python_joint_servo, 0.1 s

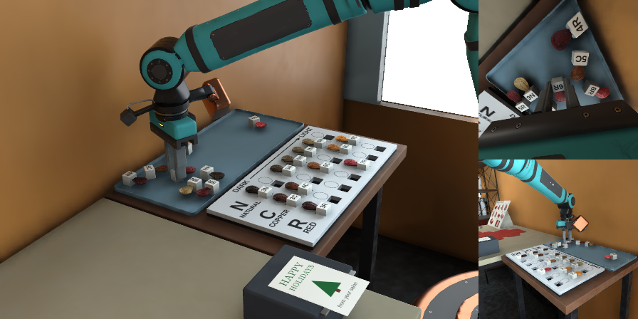R joints -1 14 99 0 67 134, 773 13 27, 0 0 -100, 73 -68 0, 21. Base. Camera 408 996 589, 21 -86 -46, -98 -22 -3
arm.servo_j([-0.019, 0.242, 1.729, -0.002, 1.167, 2.343])
arm.gripper.move(0.021)
base.move(0.000, 0.000, 0.000)

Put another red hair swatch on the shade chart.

arm.servo_j([-0.018, 0.224, 1.710, -0.002, 1.204, 2.320])
arm.gripper.move(0.011)
